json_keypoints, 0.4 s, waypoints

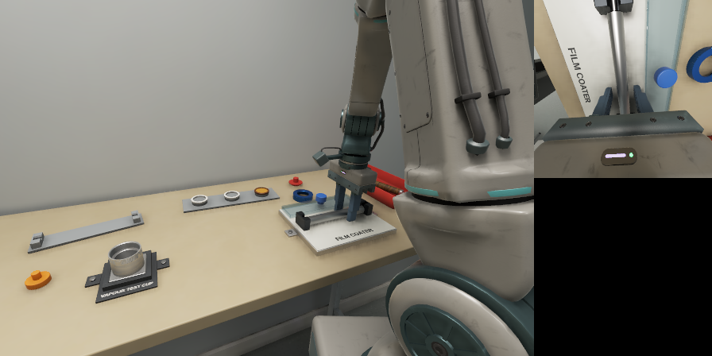R 51 -380 29, 0 0 -100, 39 -92 0, 38. Base. Camera 251 164 339, -1 -92 -38, -100 0 2
{"arm": {"points": [50.8, -380.4, 148.6, 39.8, -353.7, 28.5, 62.6, -407.0, 28.6]}, "base": [0.0, 0.0, 0.000]}

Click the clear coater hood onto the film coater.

{"arm": {"points": [50.5, -382.5, 167.7, 40.7, -354.8, 47.8, 63.7, -408.1, 47.7]}, "base": [0.1, 0.0, 0.000]}
